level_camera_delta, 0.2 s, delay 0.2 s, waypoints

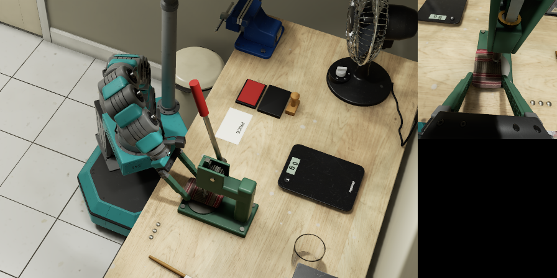R 39 1585 1076, 61 75 -25, -38 1 -92, 68. Camera 2512, 4 79 62, 100 -5 0

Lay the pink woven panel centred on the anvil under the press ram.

R497503483499500499490
